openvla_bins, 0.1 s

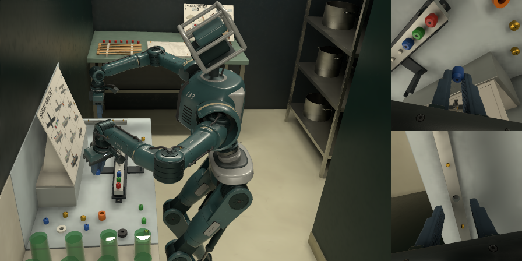R -471 -85 2053, -5 86 50, 13 50 -85, 40. L -357 140 1512, -29 68 67, -71 32 -63, 17. Base. Camera 1043, 6 -86 -50

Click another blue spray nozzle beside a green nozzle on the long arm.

128 128 128 128 128 128 94 136 115 144 128 128 128 0 128 128 128
